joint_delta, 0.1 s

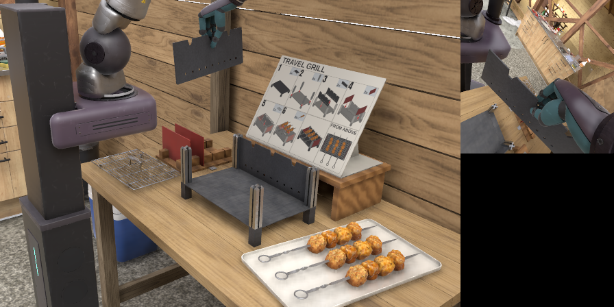R joints 51 30 62 98 11 82 -115, 407 65 467, -1 6 -100, -54 84 5, 0, tips 17 40 123, 21 53 126, 4 49 125, -12 46 121, -27 49 109. Torso joints 855. Base. Camera -404 -1077 686, 57 73 -37, 79 -61 2

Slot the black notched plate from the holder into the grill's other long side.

R502545501503413568386501t496534481i497476487m502490494r500497498l500501500 B500500500
